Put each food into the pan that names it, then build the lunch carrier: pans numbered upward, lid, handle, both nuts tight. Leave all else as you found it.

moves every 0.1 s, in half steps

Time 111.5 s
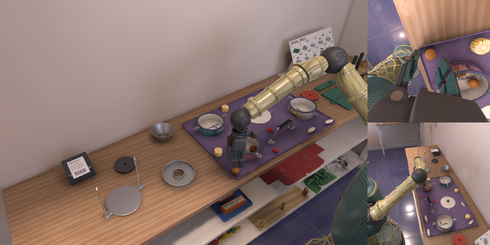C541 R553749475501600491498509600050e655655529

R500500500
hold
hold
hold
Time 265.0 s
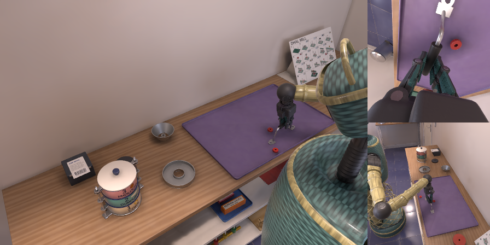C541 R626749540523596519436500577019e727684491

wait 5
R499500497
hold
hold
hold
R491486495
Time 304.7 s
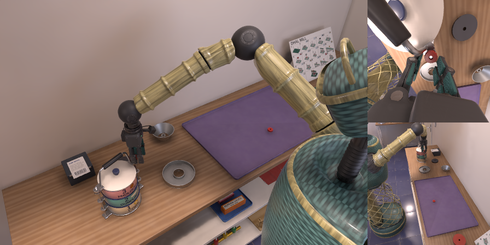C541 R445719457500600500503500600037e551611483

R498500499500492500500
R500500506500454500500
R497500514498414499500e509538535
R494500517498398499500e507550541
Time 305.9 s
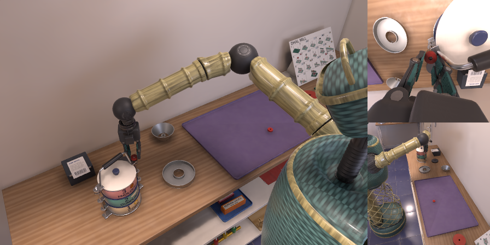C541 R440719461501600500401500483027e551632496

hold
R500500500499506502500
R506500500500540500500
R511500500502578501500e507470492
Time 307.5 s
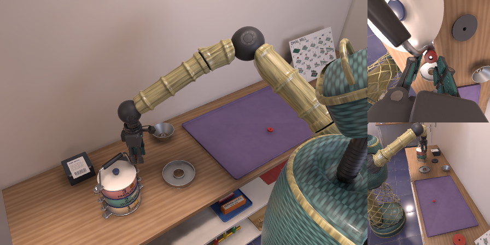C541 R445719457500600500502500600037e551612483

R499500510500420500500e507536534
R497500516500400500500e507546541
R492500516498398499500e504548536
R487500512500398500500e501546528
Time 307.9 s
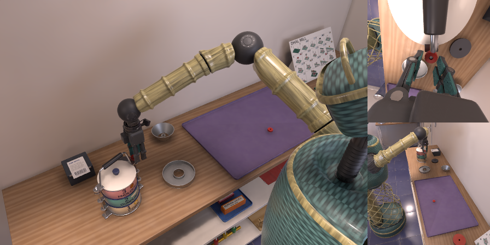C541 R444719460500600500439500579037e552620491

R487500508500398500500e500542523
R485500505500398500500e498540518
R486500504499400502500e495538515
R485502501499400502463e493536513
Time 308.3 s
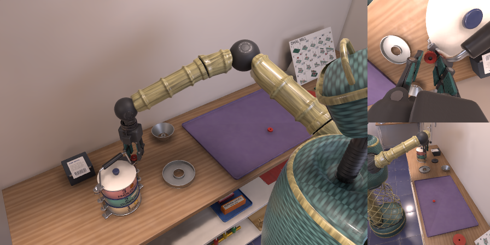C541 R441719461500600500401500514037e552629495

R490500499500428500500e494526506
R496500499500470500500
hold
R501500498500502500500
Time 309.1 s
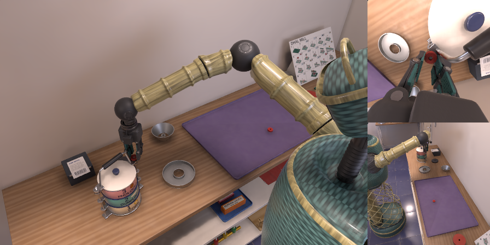C541 R442719461500600500404500526027e552628494

R516500491501602498500e502462482
R513500488501602498500e500458477
R511500487501602498500e495456471
R510500484501602498500e493456466
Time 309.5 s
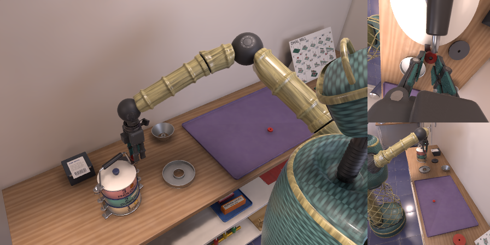C541 R444719459499600500450500586027e552619490

R506500483501604498500e491456461
R505500487501578498500e490466467
R503500492501536498500
hold
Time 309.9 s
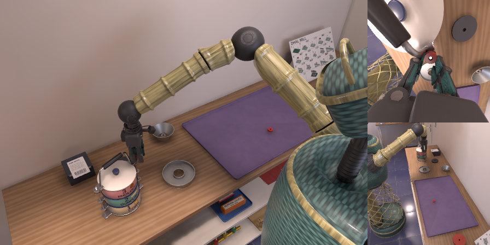C541 R445719457499600500503500600027e551612484

hold
R503500499501498498510
hold
hold
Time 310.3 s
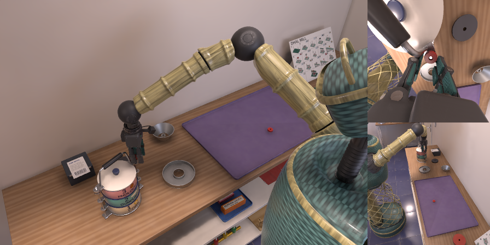C541 R445719457500600500503500600037e551612484

hold
R500498500500490500500
R498498506500450500500
R498500512500412500500e508542537
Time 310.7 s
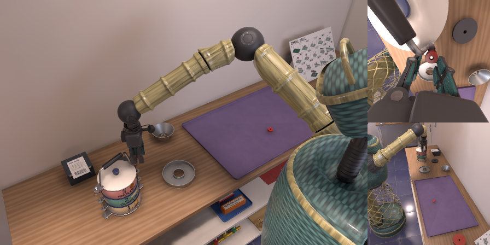C541 R445719457500600500486500599037e551613485

R494502517498398499500e509550541
R492502516498398499500e505546534
R488500511499398502500e501542526
R487500506499398502500e499540521
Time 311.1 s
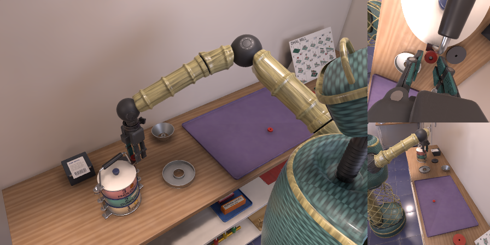C541 R443719460500600500421500561037e552624493

R485500505500398500500e496542518
R484500503500398500500e493538513
R485500499500406500463e494536511
R490500499500440500500e494522504
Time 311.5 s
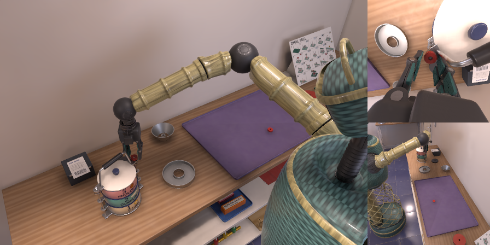C541 R440719461500600500400500490032e551632496

R498500499
R500500500
R502500501500508500500
R506500500500544500500
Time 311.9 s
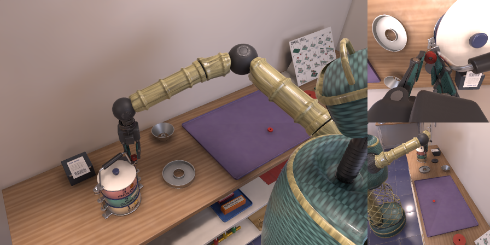C541 R440719461501600500402500482027e551633496

R513500500502582501500e508472494
R516500497502598501500e509466493
R517500495500602500500e507460486
R516500491500602500500e503456480
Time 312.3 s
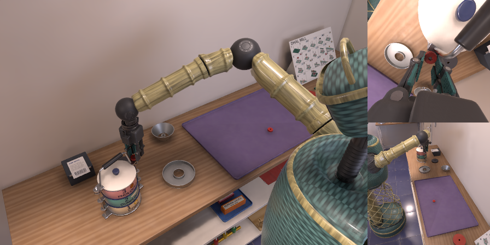C541 R442719461500600499413500549027e552626494

R515500488503602499500e500456475
R512500485501604498500e496454469
R510500484501606498500e494454464
R508500484501602498510e490458462
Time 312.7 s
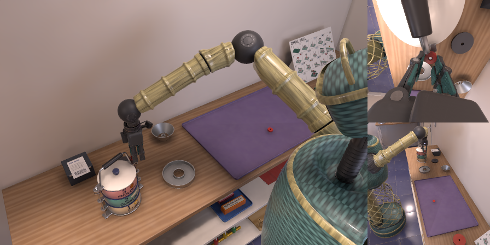C541 R444719459499600500463500593027e552616488

R504500489501566498500
R502498494501524498500
hold
R501500503500496500500
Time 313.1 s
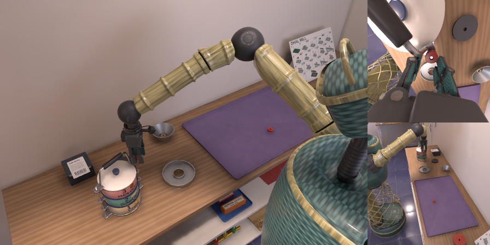C541 R445719457500600500502500600037e551613484

R500500506500460500500
R496500511500418500500e508536532
R495500515500400500500e508548539
R492502516500398500500e505546534
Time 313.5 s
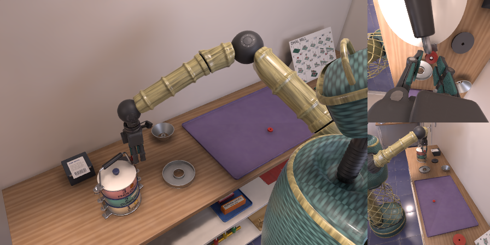C541 R445719459500600500453500588037e552619490

R490502511498396499500e501546528
R487500506498398499500e498544523
R486500504499398502500e496540518
R484500503499398502500e495536513
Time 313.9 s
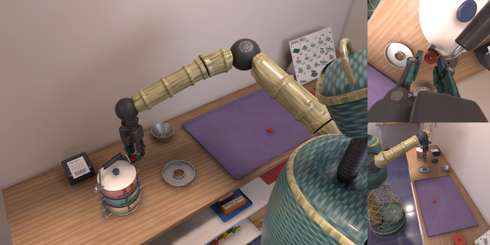C541 R442719461500600500405500530037e552628495

R485500501500402500463e493532508
R490500499500434500500e494526506
R496500499500474500500e499512504
hold
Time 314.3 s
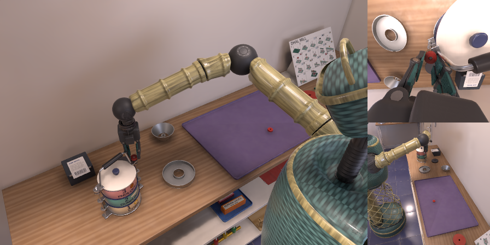C541 R440719461500600500402500482027e551634496

R501500498500502500500
R506500500500534500500
R513500498502576501500e508472494
R516500497502598501500e508464490
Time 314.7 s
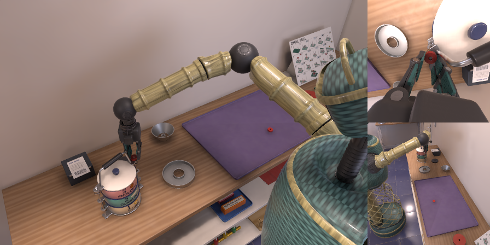C541 R441719461500600500400500509027e551631495

R517502495500602500500e505460485
R516502491500604500500e504458482
R515500488501604498500e502456477
R513500488501602498500e497456471
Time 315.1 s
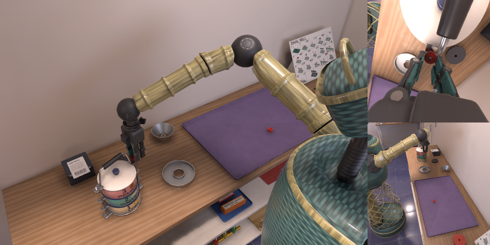C541 R444719460499600499435500576027e552622492

R510500484501604498500e493456466
R509500482501606498500e491454461
R505500487501576498500e492468469
R503500492501532498500
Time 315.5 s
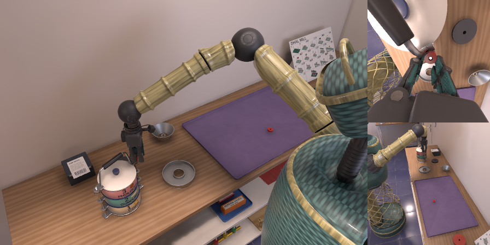C541 R445719457499600500499500600027e551613485

hold
hold
hold
R503500499501500498510
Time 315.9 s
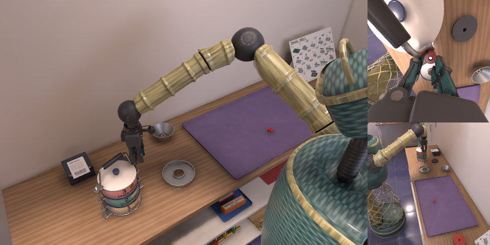C541 R445719457499600500502500600027e551613485

hold
hold
hold
R500500500500494500500
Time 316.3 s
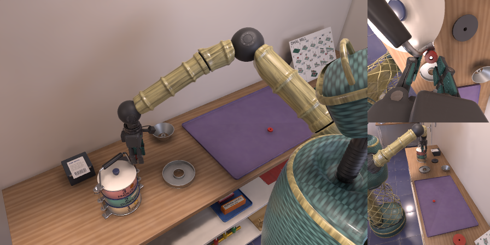C541 R445719457500600500502500600037e551613484

R498500506500456500500
R498500512500416500500e506536532
R495500515500400500500e509546539
R492502516499398502500e507546534
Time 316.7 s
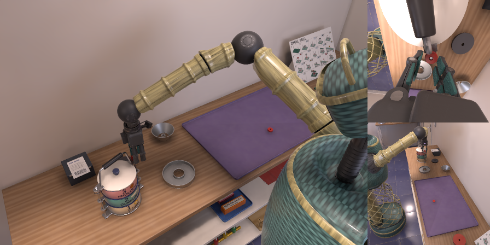C541 R444719459500600500452500587037e552619490

R490502511497398501500e501542526
R487500506500398500500e498544523
R486500504500398500500e494542517
R484502503500400500500e493538513
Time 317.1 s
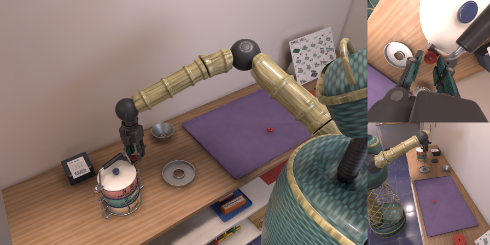C541 R442719461500600500404500529037e552629495

R485500501500404500463e493532508
R490500499500436500500e496522505
hold
hold
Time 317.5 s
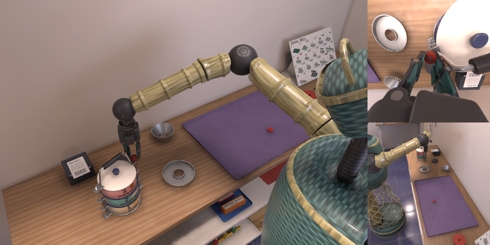C541 R440719461500600500402500482025e551634496

R500500500500506500500
R506500500500538500500
R513500500500578500500e508470494
R516500497502598501500e508464490
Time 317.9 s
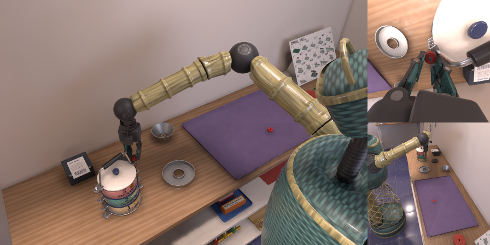C541 R441719461500600500401500511025e551631495

R515500495502602501500e507462487
R516500491500602500500e504460482
R515500488501602498500e500458477
R511500487501602498500e497456471
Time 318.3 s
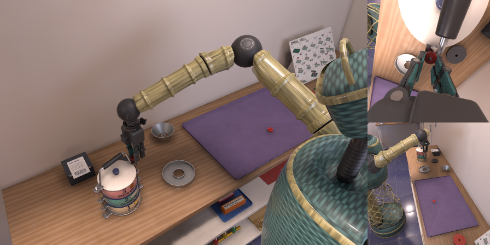C541 R444719460499600500437500577025e552622492

R510500484501604498500e493454466
R508500484501604498512e492456463
R505500487501570498500
R503498492501528498500
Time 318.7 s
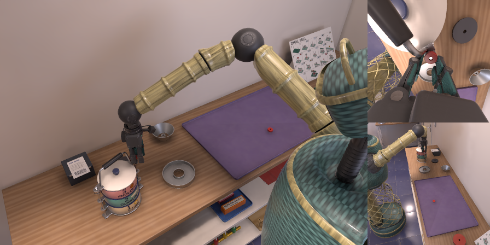C541 R445720457499600500500500600037e551614485

hold
R499500502500498500500
R500502506500464500500
R499500510500420500500e508536532
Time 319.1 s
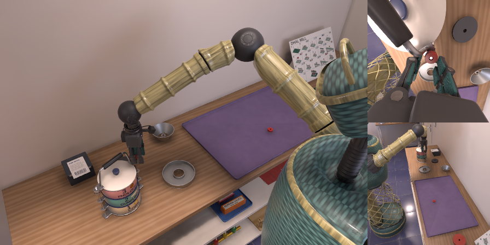C541 R445719457500600500492500600037e551614486

R495500513500400500500e508548539
R492502516500396500500e505546534
R489500513500396500500e501544526
R488498509500398500500e499542521
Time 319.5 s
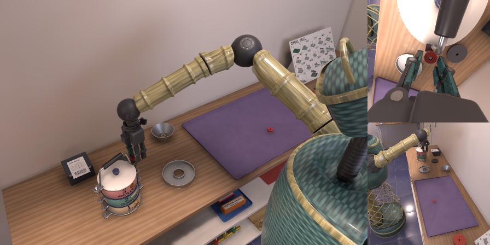C541 R443719460500600500425500566037e552624493

R488500504500398500500e496540518
R484500503500398500500e495540515
R484500503500400500463e492536510
R489502500500430500500
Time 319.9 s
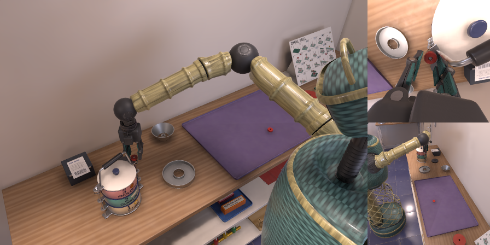C541 R440719461500600500400500495037e551633496

R494500498500470500500
hold
R501500498499502502500
R505498498500532500500
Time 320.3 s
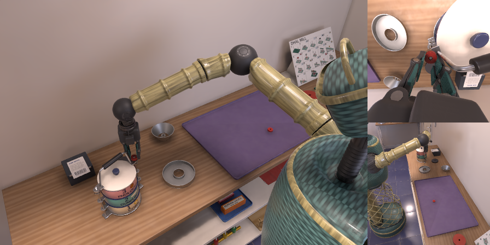C541 R440720461500600500402500481025e551634496

R511500498500572500500e506474494
R514500496500596500500e507468492
R515500493500602500500e507464487
R514500490500602500500e504460482
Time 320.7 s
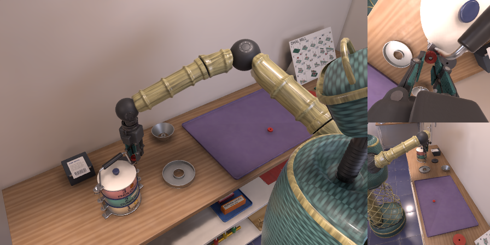C541 R442720461500600500407500536025e552627494

R513498488501602498500e501460479
R512498485501602498500e498460476
R508498484501602498500e494456468
R506500483501604498500e492456463
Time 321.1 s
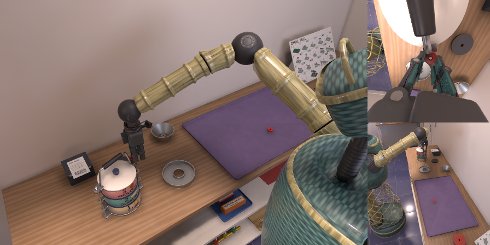C541 R445720459500600500468500595025e552618489

R503498486501578498500
R503498492501536498500
R501500496500508500500
hold
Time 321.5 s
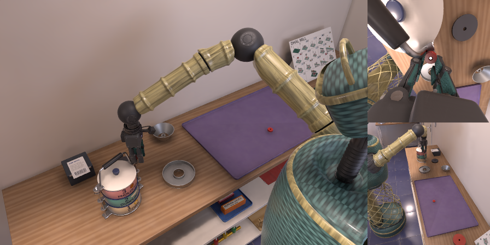C541 R445720457500600500503500600025e551614485

hold
hold
R501500498500498500512
hold
hold
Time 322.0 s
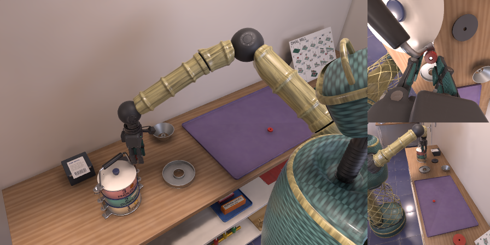C541 R445720457500600500503500600038e551614485

R500498500
R501498503500480500500
R499498508500438500500e506528525
R495500513500406500500e508544537
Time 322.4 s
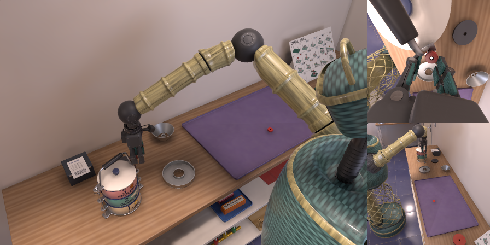C541 R445719457500600500481500598037e552616487

R494502517498396499500e506548536
R491502514498396499500e503544529
R488500511500398500500e500542523
R487500506499398502500e498540518
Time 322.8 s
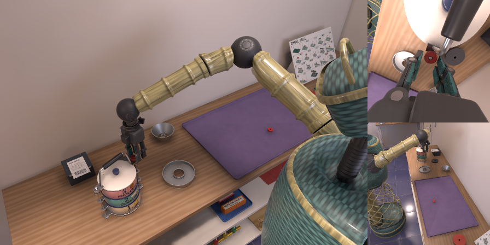C541 R443719461500600500417500556037e552626494

R485500505499398502500e495540515
R484500503500400500500e492538510
R487500500500416500463e492528506
R492500497500454500500e497514503
